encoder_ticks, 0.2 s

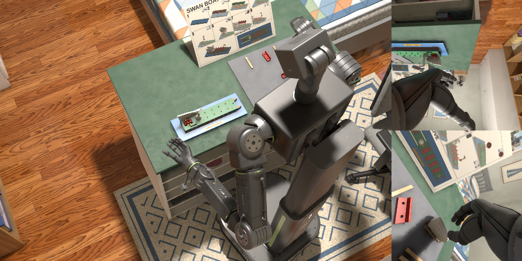R joints 7 32 2 76 3 -51 6, 494 -521 95, -9 -41 -91, 98 -22 0, 19, tips 13 24 104, 19 54 105, 6 55 105, -8 34 56, -18 33 50. L joints -51 23 10 125 -102 -5 -13, 340 345 229, 88 38 28, -46 52 72, 81, tips 13 10 103, 18 -89 104, 3 -90 105, -11 -90 102, -24 -88 86. Torso joints 914. Base. Camera -339 678 1866, 37 -25 -90, -61 -79 -3
2127,2417,2073,2908,2086,1470,2117,19,13,24,104,19,54,105,6,55,105,-8,34,56,-18,33,50,1465,2305,2164,3469,887,1986,1895,81,13,10,103,18,-89,104,3,-90,105,-11,-90,102,-24,-88,86,914,0,0,2048

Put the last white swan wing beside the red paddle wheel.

2141,2410,2069,2844,2078,1520,2118,24,13,21,104,19,57,105,6,58,105,-8,33,55,-18,33,49,1465,2305,2164,3469,887,1987,1894,81,13,10,103,18,-89,104,3,-89,105,-11,-90,102,-24,-88,86,914,0,0,2048
